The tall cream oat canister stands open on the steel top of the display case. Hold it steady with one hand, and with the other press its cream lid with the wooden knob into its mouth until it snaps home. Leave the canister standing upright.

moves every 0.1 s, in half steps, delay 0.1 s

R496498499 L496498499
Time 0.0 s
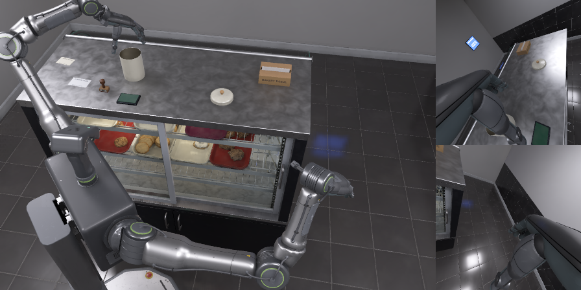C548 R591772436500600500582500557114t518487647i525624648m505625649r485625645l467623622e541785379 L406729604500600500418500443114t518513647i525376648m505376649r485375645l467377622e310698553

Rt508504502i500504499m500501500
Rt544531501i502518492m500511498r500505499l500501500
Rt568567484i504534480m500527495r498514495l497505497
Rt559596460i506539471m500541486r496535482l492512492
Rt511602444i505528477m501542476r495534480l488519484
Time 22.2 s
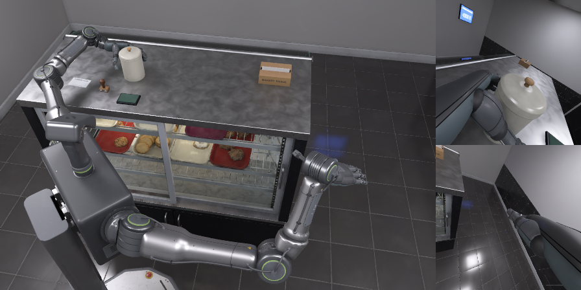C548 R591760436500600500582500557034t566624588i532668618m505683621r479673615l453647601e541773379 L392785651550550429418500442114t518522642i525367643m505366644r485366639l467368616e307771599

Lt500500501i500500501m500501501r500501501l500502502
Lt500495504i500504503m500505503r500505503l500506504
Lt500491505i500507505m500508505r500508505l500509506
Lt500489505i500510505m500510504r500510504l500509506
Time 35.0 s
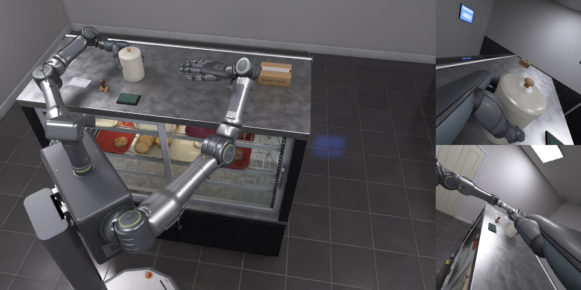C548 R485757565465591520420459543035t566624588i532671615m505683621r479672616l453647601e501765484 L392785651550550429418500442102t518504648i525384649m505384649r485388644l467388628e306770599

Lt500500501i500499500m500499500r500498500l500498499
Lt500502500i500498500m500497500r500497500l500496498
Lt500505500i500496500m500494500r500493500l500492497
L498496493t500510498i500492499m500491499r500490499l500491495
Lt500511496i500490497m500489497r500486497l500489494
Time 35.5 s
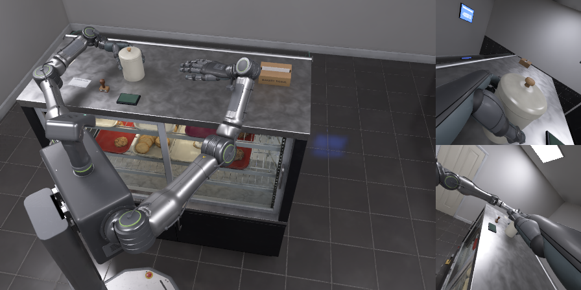C548 R485757565465591519420460543035t566624588i532671615m505683621r479672616l453647601e501765484 L392786651550550429418499442111t518509648i525380649m505379649r485382645l467384626e306770599

Lt500512495i500489495m500489495r500487496l499487492
Lt500512493i500489494m500489493r500488495l500488492
Lt499511493i500485489m500490492r500491494l500488491
Li500488491m500494495r500493495
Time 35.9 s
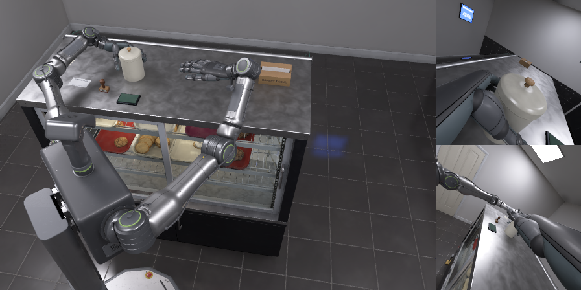C548 R485757565464591519420459543035t566624588i532671615m505683621r479672616l453647601e501765484 L392786651550550429418499442114t518523642i525369646m505365643r485365639l467369616e306770599

Lt497503497i500495495m500497498
Lt500501499
hold
hold
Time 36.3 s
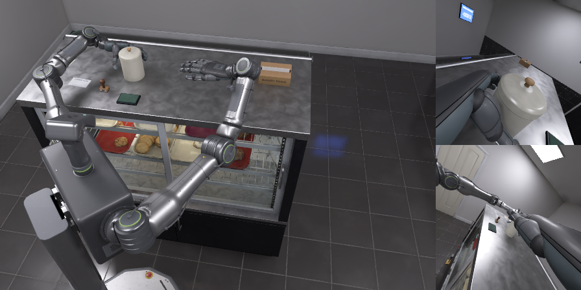C548 R485757565464591519420459543035t566624588i532671615m505683621r479672616l453647601e501765484 L392786651550550429418499442114t517528638i525360639m505360639r485360635l467363612e306770599

hold
L498496495
L497494497
L494490500
L490482505
L482460513
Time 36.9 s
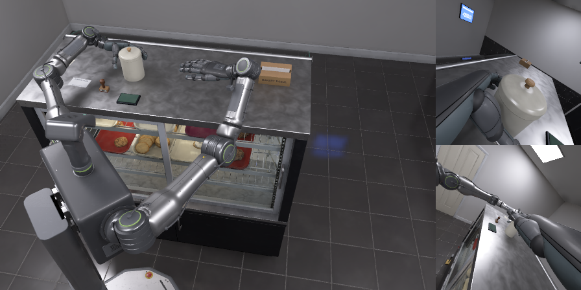C548 R485757565464591519420460543035t566624588i532671615m505683621r479672616l453647601e501765484 L392785652550550429418499442114t518528638i525361639m505360639r485360635l467363612e307770599

L476434523
L476414525
L479402522
L484398515
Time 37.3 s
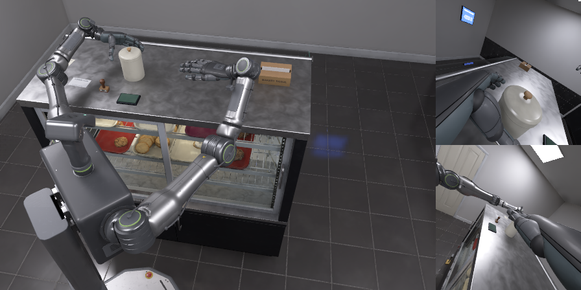C548 R485757565465591520420460543035t566624588i532671615m505683621r479672616l453647601e501765484 L388774657550550429419499442114t518528638i525361639m505360639r485360635l467363612e312768602

L488398508
L490400503
L492414499
L495430496
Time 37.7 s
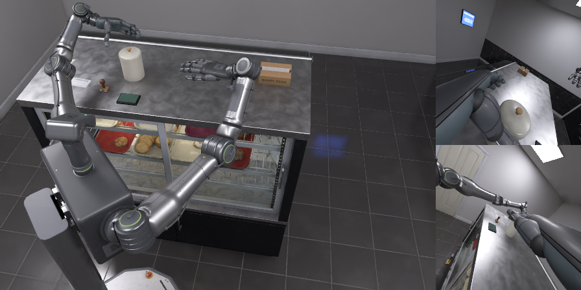C548 R485757565465591519420460543035t566624588i532671615m505683621r479672616l453647601e501765484 L386756660550550429419499442114t518528638i525361639m505360639r485360635l467363612e321762606

L498456493
hold
hold
hold
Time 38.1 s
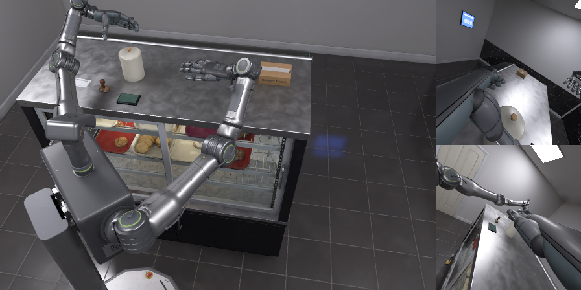C548 R485757565465591520420459543035t566624588i532671615m505683621r479672616l453647601e501765484 L386749660550550429418499442114t518528638i525361639m505360639r485360635l467363612e327757607

hold
hold
L500498489
L500498487
hold
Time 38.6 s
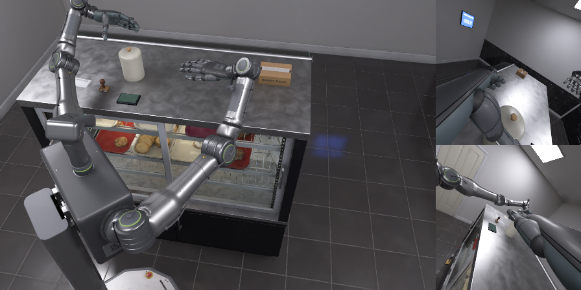C548 R485757565464591519420460543035t566624588i532671615m505683621r479672616l453647601e501765484 L386749660550550429418499442114t518528638i525361639m505360639r485360635l467363612e327757607

hold
hold
hold
hold
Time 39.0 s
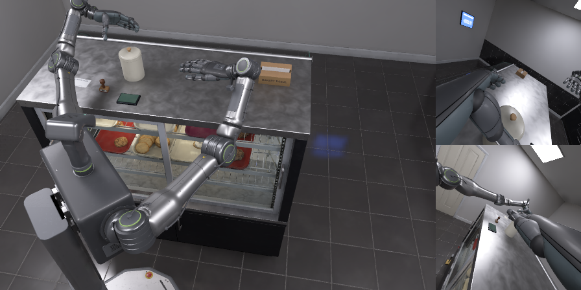C548 R485757565464591519420460543035t566624588i532671615m505683621r479672616l453647601e501765484 L386749660550550429418499442114t518528638i525361639m505360639r485360635l467363612e326758607

hold
hold
hold
hold
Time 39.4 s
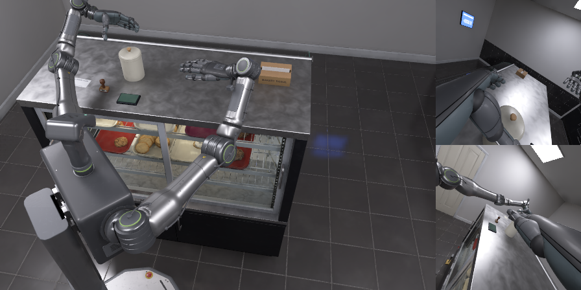C548 R485757565464591519420459543035t566624588i532671615m505683621r479672616l453647601e501765484 L386749660550550429418499442114t518528638i525361639m505360639r485360635l467363612e326758607

hold
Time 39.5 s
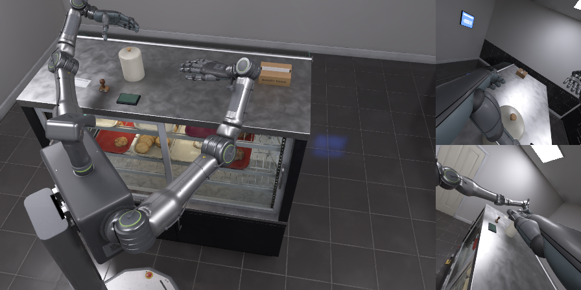C548 R485757565464591519420459543035t566624588i532671615m505683621r479672616l453647601e501765484 L386749660550550429418499442114t518528638i525361639m505360639r485360635l467363612e326758607

hold
hold
hold
hold
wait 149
done
